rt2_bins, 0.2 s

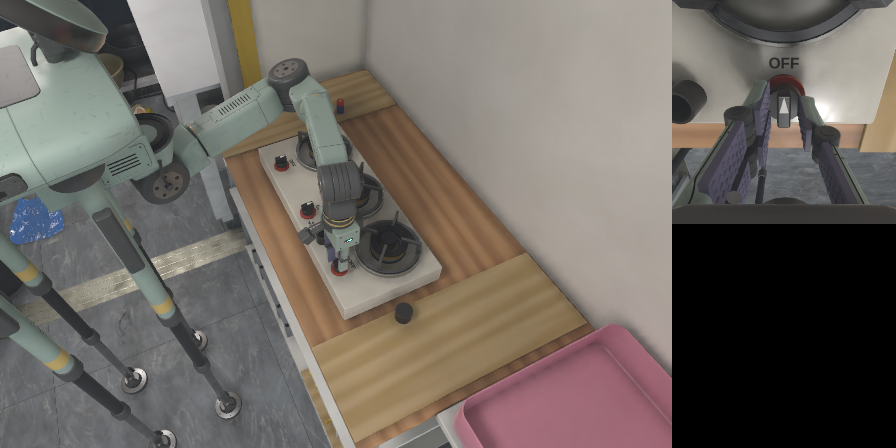R 471 -343 907, 0 0 -100, -17 -99 0, 23. Base. Camera 145 -810 1763, 34 51 -79, 82 -57 -1

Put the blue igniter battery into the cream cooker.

0 131 133 150 128 128 130 174 128 128 128
